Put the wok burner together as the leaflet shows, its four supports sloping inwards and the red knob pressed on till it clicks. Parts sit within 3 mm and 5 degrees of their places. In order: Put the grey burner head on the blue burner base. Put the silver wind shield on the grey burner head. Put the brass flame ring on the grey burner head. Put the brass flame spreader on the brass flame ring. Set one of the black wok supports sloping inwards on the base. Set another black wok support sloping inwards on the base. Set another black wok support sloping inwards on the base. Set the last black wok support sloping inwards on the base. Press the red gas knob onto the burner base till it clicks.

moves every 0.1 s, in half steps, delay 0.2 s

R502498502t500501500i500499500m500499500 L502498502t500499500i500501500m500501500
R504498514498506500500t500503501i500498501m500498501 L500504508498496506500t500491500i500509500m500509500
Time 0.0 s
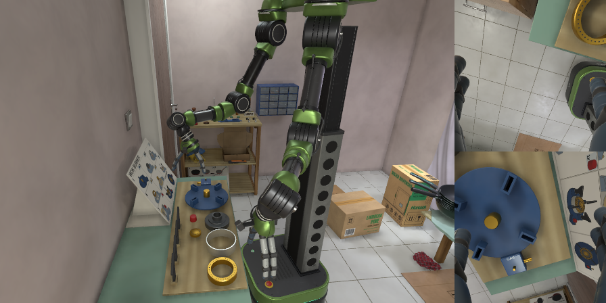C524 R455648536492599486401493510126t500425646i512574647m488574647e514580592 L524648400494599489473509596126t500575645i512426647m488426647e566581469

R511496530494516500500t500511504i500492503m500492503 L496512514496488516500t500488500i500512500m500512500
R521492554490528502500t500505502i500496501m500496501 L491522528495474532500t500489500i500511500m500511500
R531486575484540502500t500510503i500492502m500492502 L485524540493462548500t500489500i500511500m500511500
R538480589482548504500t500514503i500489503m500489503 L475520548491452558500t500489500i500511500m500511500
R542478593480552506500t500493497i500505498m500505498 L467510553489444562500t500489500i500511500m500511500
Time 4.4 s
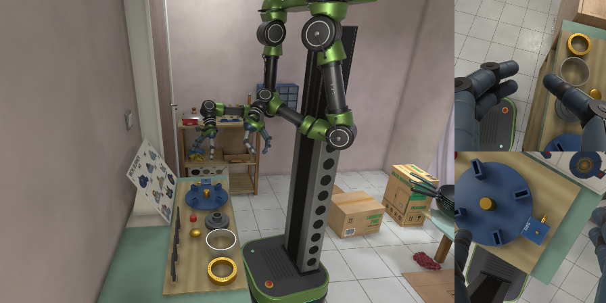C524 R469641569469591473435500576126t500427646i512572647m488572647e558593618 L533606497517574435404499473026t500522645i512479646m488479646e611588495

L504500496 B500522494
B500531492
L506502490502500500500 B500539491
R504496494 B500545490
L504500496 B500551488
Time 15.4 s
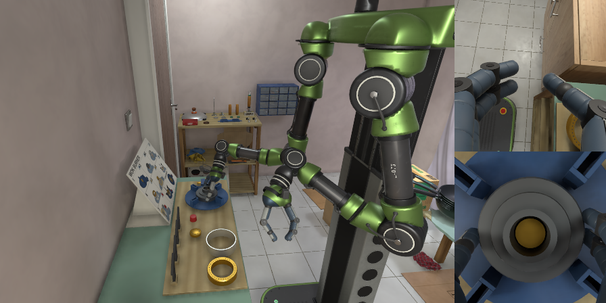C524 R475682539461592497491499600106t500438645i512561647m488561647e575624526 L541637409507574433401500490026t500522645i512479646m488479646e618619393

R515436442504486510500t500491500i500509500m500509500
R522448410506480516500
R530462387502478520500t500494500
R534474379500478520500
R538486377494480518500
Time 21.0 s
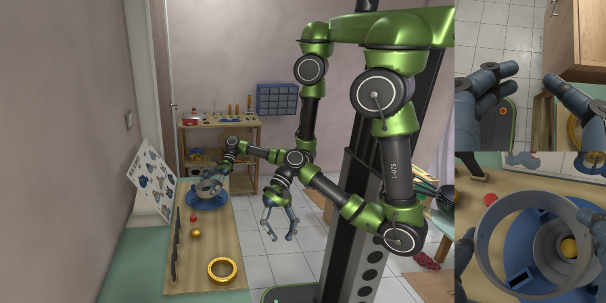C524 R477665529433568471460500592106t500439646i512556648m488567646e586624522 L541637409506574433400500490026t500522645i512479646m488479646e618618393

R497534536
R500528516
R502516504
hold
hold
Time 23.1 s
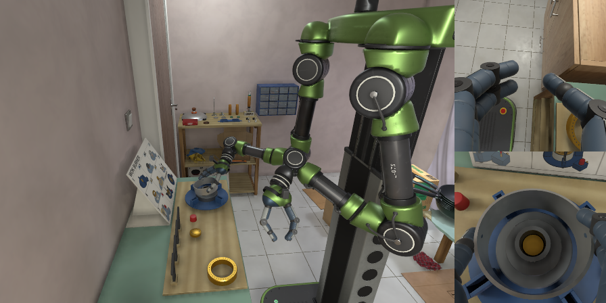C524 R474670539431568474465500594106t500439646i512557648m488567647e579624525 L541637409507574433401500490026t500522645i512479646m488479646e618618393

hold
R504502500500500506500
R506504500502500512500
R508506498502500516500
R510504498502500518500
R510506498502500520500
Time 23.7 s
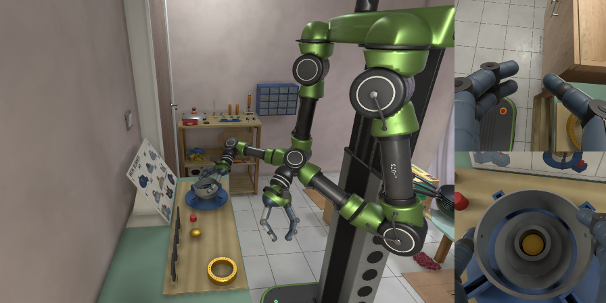C524 R474670539428565475465498594106t500439646i512557648m488567647e580624525 L541637409507574433401500490026t500522645i512479646m488479646e618618393

R510510500504500522500
R506518500504500518500
R504524500i500500499m500475504
R504530500
R502532500
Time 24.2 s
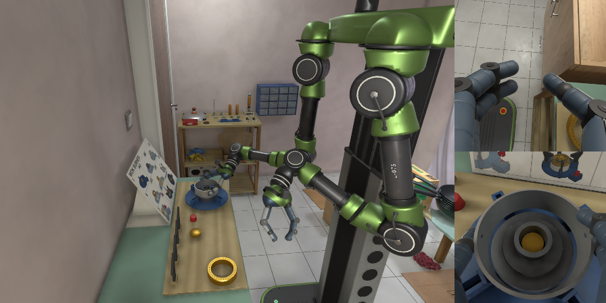C524 R475673539420555476466490594106t500439646i512557648m488567647e585624522 L541637409507574433401500490026t500522645i512479646m488479646e618618393

R502530500
R502526500
R502516500
hold
Rt500513502i500494502m500477503
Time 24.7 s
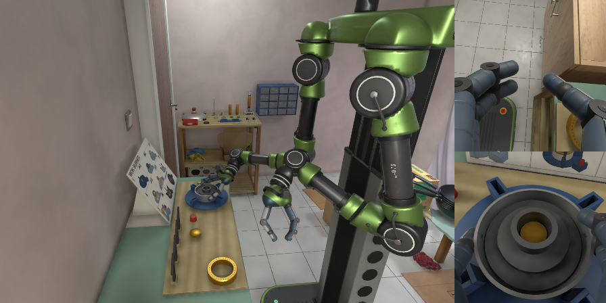C524 R476680539419554476466490594106t500439646i512557647m488566647e584624523 L541637409507574433401500490026t500522645i512479646m488479646e618618393

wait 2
Rt500511502i500496501m500482503
R502498498t500504501i500499500m500494502
Rt500499500i500501499m500501500
R502494498t500498500i500503500m500502500
R502478500t500497500i500504500m500503500
R502458500t500496500i500505500m500504500
R502450498t500491500i500512499m500504500
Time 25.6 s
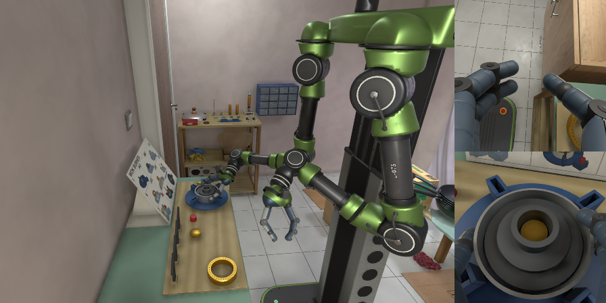C524 R476680539420555477466490594109t500436646i512557648m488569647e584624523 L541637409507574433401500490026t500522645i512479646m488479646e618619393

R498454492502500498500i500512499m500503500
R491468468506496492500m500501500
R485478438512492484500m500499500
R480488404516488476500i500501499
R482492382517488470500t500503499i500497499m500496500
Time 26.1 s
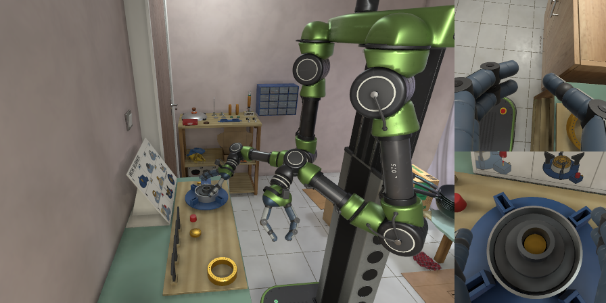C524 R475671537421557477465489593126t500427646i512572647m488574646e586624522 L541637409506574433401500490026t500522645i512479646m488479646e618619393

R490496368515492468500t500503501i500499500m500498501
R499498364511494468500t500509502i500494502m500493502
R507504364507496468500t500502501i500498501m500498501
R514506366505498466500t500507502i500493502m500494502
R520512366503500466500t500497499i500501499m500501499
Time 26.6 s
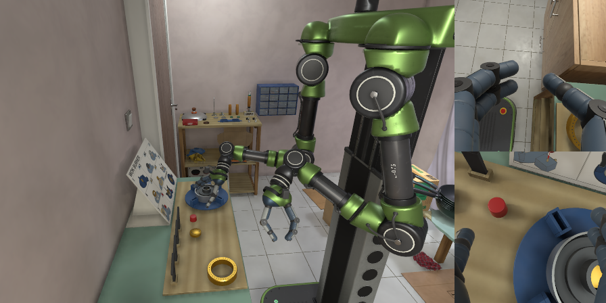C524 R472670511437575480456487589122t500431647i512570647m488570647e584624523 L541637409507574433401500490026t500522645i512479646m488479646e618619393

R526514368501504464500t500502500i500499500m500499500
R532514367501506464500t500509501i500494501m500494501
R536512369503506462500t500516502i500489502m500489502
R538510369505508464500t500494498i500504498m500504498
R540506369505510464500
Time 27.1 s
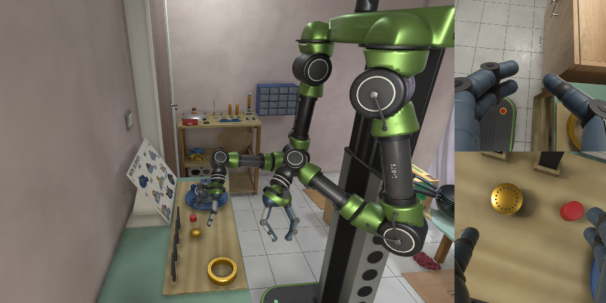C524 R476673481460590484456496590112t500436648i512565648m488565648e576624522 L541637408507574433401500490026t500522645i512479646m488479646e618619393

R544502369507512468500
R544496371507512470500
R546492373507512472500
R546488377508514476500
R544486387508512480500
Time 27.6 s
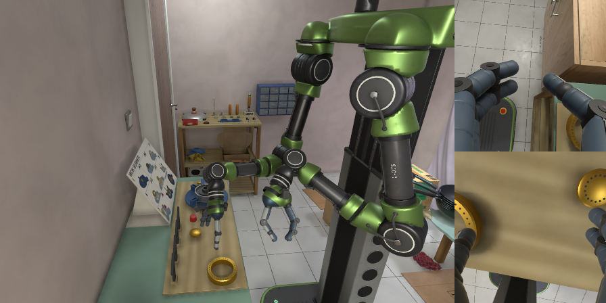C524 R486675452484598492463502593121t500431646i512568646m488568647e564622514 L541637408507574433401500490026t500522645i512479646m488479646e618618393

R540486403508512486500
R533486423506508490500
R525492444504506494500
R513502468500504496500
R508512488
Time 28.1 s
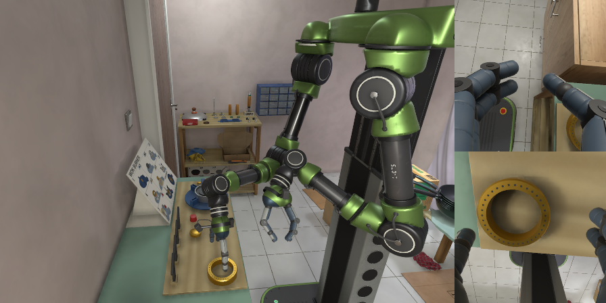C524 R494673429498600499472500596121t500430646i512569646m488569646e557617501 L541637408506574433401500490026t500522645i512479646m488479646e618618393

R502510498
hold
R502500502500500500500
hold
hold
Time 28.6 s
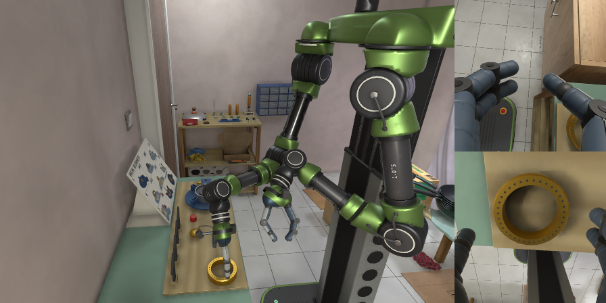C524 R496674423500600500474500597121t500430646i512569646m488569646e556616499 L541637408507574434401500490026t500522645i512479646m488479646e618618393

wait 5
R500516504
R500534504
R500546504
R500548502t500504500i500495500m500495500
R502540502i500494500
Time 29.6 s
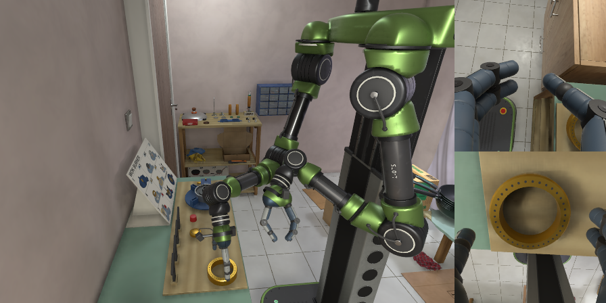C524 R496678424500600500474500597121t500430646i512569646m488569646e555616499 L541637408506574434401500490026t500522645i512479646m488479646e618618393

R502530502t500504500i500494500m500495500
R502516502t500504500i500495500m500495500
Rt500504500i500495500m500495500
Rt500504500i500495500m500495500
R502500502t500504499i500494500m500495500
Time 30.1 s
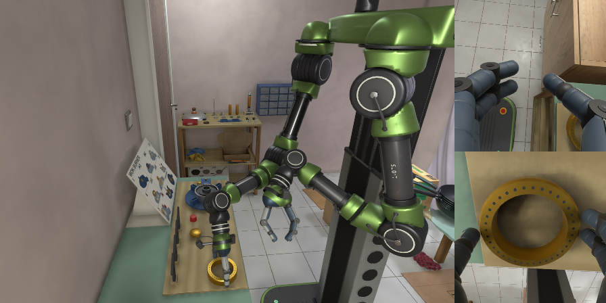C524 R496686424500600500474500597107t500436646i512561646m488561647e555616498 L541637408506574434401500490026t500522645i512479646m488479646e618618393

Rt500504499i500494500m500495500
Rt500501500i500498500m500498500
Rt500507502i500494501m500495501
Rt500513502i500490501m500491501
Rt500515502i500488502m500489502
R502496500t500516501i500487501m500487501
R502486502t500515501
R502474504
R496464516500502500500
R491462532500506500500 L502498502
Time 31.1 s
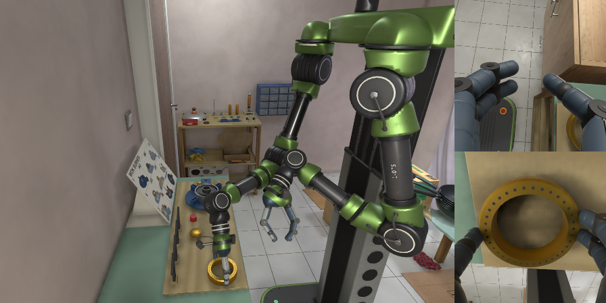C524 R496685424500600500474500597099t500441646i512556647m488557647e555616498 L541637408507574434401500490026t500522645i512479646m488479646e618618393

R483464566498514500500
R476470596498520500500
R474476622500522498500
R472476631500522498500
R476478634500522500500
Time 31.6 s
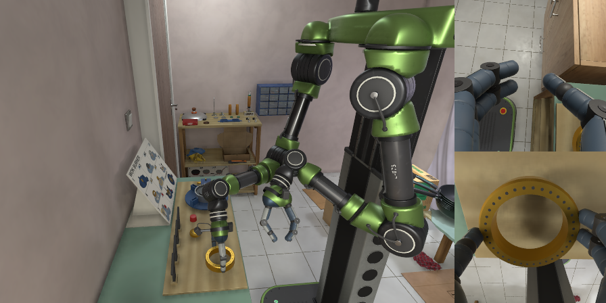C524 R494678434500600499481501598099t500441645i512556647m488557647e558619505 L541637408507574434401500490026t500522645i512479646m488479646e618618393

R478478634502522500500
R480478632502520500500
R478476632502518500500
R478476632502518500500
R476476634502520500500
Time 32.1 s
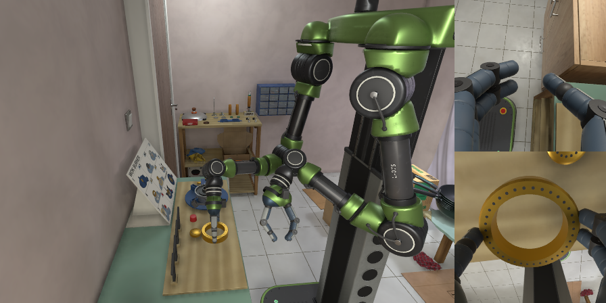C524 R488674463501600499498501600099t500441645i512556647m488557647e566622516 L541637408507574434401500490026t500522645i512479646m488479646e618618393

R476478634502520500500
R474478632502520500500
R472478633502520500500
R472480633502520500500
R472480633502522500500
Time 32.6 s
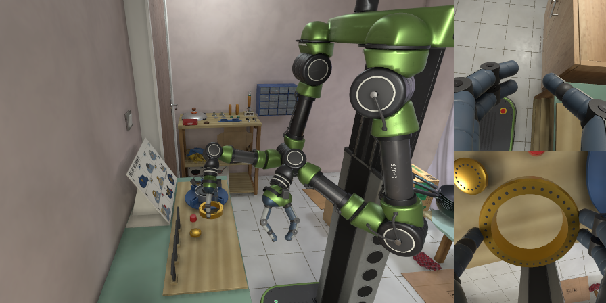C524 R483669493501600499513501599099t500441645i512556647m488557647e570623522 L541637408507574433401500490026t500522645i512479646m488479646e618618393

R474482632504524502500
R478486630504524502500
R482492622502524502500
R488502604502522500500
R493514580502518500500
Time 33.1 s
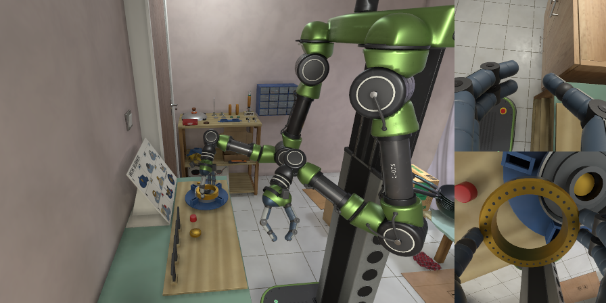C524 R477665523500600499530501595099t500441645i512556647m488557647e566622526 L541637408507574433401500490026t500522645i512479646m488479646e618618393

R497520548502512500500
R498522522
R500514506
hold
hold
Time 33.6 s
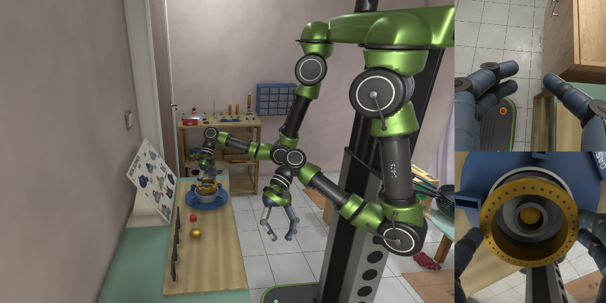C524 R475669540500600500542500591099t500441645i512556647m488557647e564622530 L541637409507574433401500490026t500522645i512479646m488479646e618618393

hold
hold
hold
R502496498
hold
hold
R502496498
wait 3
R502504500
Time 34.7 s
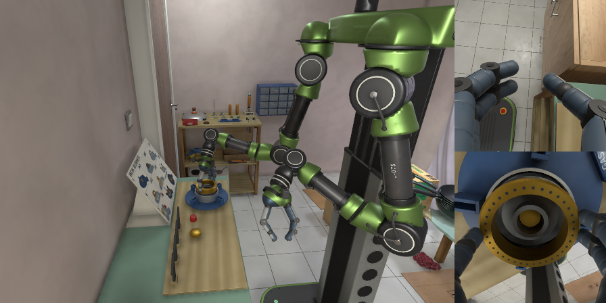C524 R475670539500600500542500591099t500441645i512556647m488557647e564622529 L541637409507574433401500490026t500522645i512479646m488479646e618618393

R502512502
R502518502498500500500
R500518502
R500520500
R502520500
R504514500
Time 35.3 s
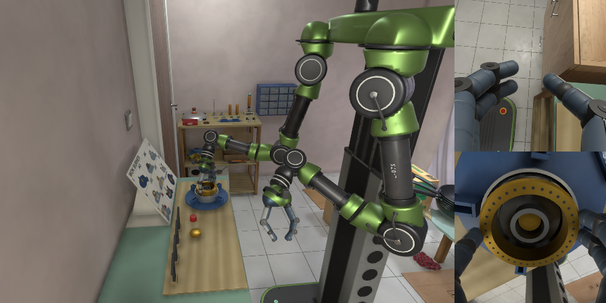C524 R475673540500600499542501591099t500441645i512556647m488557647e564622530 L541637409507574433401500490026t500522645i512479646m488479646e618618393

hold
hold
Rt500512502i500491501m500491501
R502498500t500504500i500497500m500497500
Rt500499500i500501500m500501500
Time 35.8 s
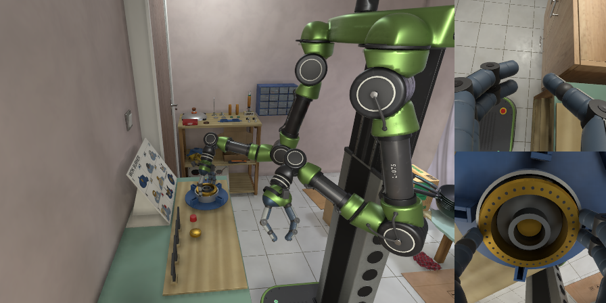C524 R475676540500600500542500591099t500440645i512556646m488557647e564622530 L541637408507574433401500490026t500522645i512479646m488479646e618618393

R502496498t500498500i500502500m500502500
R502482498t500497500i500503500m500503500
R500466494t500496500i500504500m500504500
R495460472504496502500t500495500i500508500m500507500
R493466442508494502500i500506500
R490476408510492506500
R490484384510490508500t500505500i500495500m500495500
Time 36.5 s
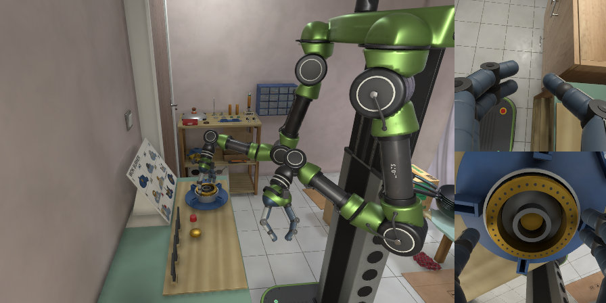C524 R474671538500600500541500591111t500435645i512562646m488562647e564622529 L541637409506574433401500490026t500522645i512479646m488479646e618618393

R492492370506490510500t500513500i500487500m500488500
R494498368502490510500t500513500i500488500m500488500
R494504368500492512500t500512500i500488500m500488500
R492508370498492514500t500513500i500487500m500488500
R492512370496492514500t500507500i500495500m500495500
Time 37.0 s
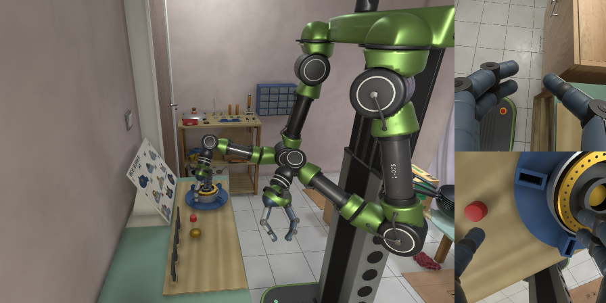C524 R472668514495600506535496594095t500444645i512555646m488556647e566622524 L541637408507574433401500490026t500522645i512479646m488479646e618619393

R492512372496492514500t500505500i500496500m500497500
R494512380498492512500t500503500i500497500m500497500
R496510394500492512500t500504500i500495500m500495500
R496508416500494510500t500501500i500499500m500499500
R499508438500494510500t500507500i500495500m500495500
